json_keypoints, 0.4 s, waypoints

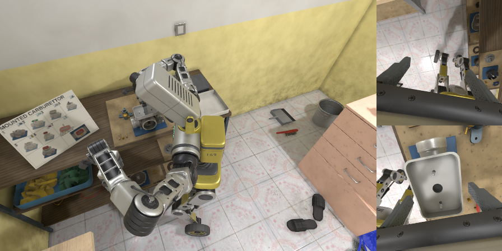R 342 -296 182, 0 0 -100, 45 -89 0, 110. L 336 223 277, 0 0 -100, 0 -100 0, 110. Base. Camera 3 586 1057, 5 -64 -76, -100 -5 -1
{"right": {"points": [341.7, -296.7, 301.8, 312.9, -238.5, 181.8, 371.5, -354.5, 181.9]}, "left": {"points": [336.1, 223.2, 396.9, 336.4, 158.2, 276.8, 336.1, 288.2, 276.9]}, "base": [0.0, 0.0, 0.000]}

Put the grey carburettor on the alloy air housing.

{"right": {"points": [417.7, -326.6, 333.7, 366.3, -287.1, 213.6, 469.3, -366.4, 213.8]}, "left": {"points": [336.0, 223.8, 396.9, 336.2, 158.8, 276.9, 335.9, 288.8, 276.9]}, "base": [-0.1, 0.0, 0.000]}
